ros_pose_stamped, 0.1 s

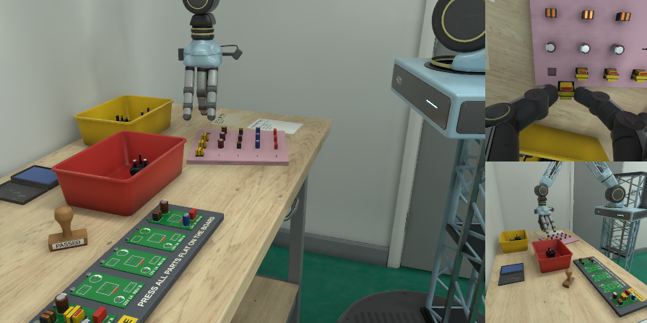R 639 -216 102, 0 3 -100, 3 100 3, 18, tips 0 -22 176, 30 106 170, 0 19 178, -30 109 170. Camera 508 962 431, 2 -92 -39, -100 -2 0
pose: {position: {x: 0.6394, y: -0.2158, z: 0.1020}, orientation: {x: -0.014, y: -1.000, z: -0.016, w: 0.000}}
gripper: {position: 0.0176}
thumb: {thumb_x: 0.0000, thumb_y: -0.0217, thumb_z: 0.1761}
index: {index_x: 0.0303, index_y: 0.1062, index_z: 0.1701}
middle: {middle_x: 0.0000, middle_y: 0.0192, middle_z: 0.1782}
ring: {ring_x: -0.0303, ring_y: 0.1085, ring_z: 0.1698}

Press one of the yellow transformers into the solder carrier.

pose: {position: {x: 0.6405, y: -0.1719, z: 0.1179}, orientation: {x: -0.028, y: -0.999, z: -0.016, w: 0.000}}
gripper: {position: 0.0029}
thumb: {thumb_x: 0.0000, thumb_y: -0.0162, thumb_z: 0.1744}
index: {index_x: 0.0303, index_y: 0.1059, index_z: 0.1703}
middle: {middle_x: 0.0000, middle_y: 0.0114, middle_z: 0.1756}
ring: {ring_x: -0.0303, ring_y: 0.1143, ring_z: 0.1652}
